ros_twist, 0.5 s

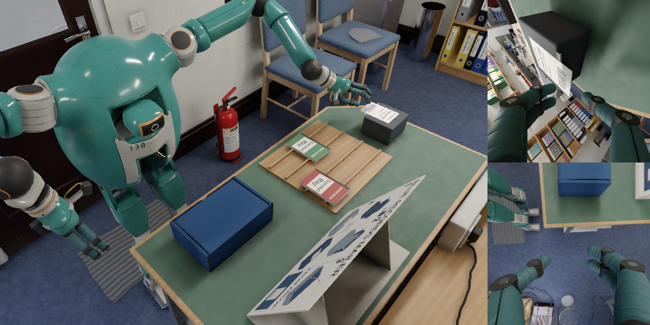R 399 -310 196, 10 26 -96, 99 -1 10, 55, tips 0 -37 145, 12 36 147, -12 36 146. L 469 683 92, 58 59 -57, -70 0 -71, 38, tips 0 28 145, 12 -27 147, -12 -27 146. Base. Camera 971 -379 847, -53 49 -69, 70 71 -4

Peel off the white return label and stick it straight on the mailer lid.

right_twist: {linear: {x: 0.000, y: 0.000, z: 0.000}, angular: {x: 0.00, y: 0.00, z: 0.00}}
right_gripper: {position: 0.055}
right_thumb: {thumb_x: 0.000, thumb_y: 0.000, thumb_z: 0.000}
right_index: {index_x: 0.000, index_y: 0.000, index_z: 0.000}
right_middle: {middle_x: 0.000, middle_y: 0.000, middle_z: 0.000}
left_twist: {linear: {x: 0.034, y: 0.002, z: -0.007}, angular: {x: 0.00, y: 0.00, z: 0.00}}
left_gripper: {position: 0.029}
left_thumb: {thumb_x: 0.000, thumb_y: -0.008, thumb_z: -0.001}
left_index: {index_x: 0.000, index_y: 0.009, index_z: 0.000}
left_middle: {middle_x: 0.000, middle_y: 0.007, middle_z: 0.000}
cmd_vel: {linear: {x: 0.000, y: 0.000}, angular: {z: 0.000}}
